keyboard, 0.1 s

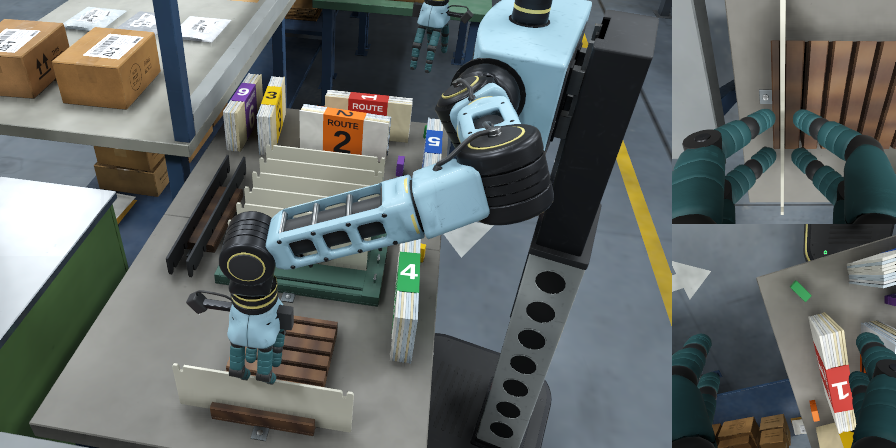R 247 629 1464, 0 100 0, -42 0 -91, 112, tips 19 -66 131, 19 66 131, -19 66 131, -19 -66 131. L -90 706 562, 0 100 1, 18 -1 98, 13, tips 18 15 131, 19 -15 131, -19 -14 131, -19 14 131. Base. Camera 811, 2 62 78, 100 -2 0

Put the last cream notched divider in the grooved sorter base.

-
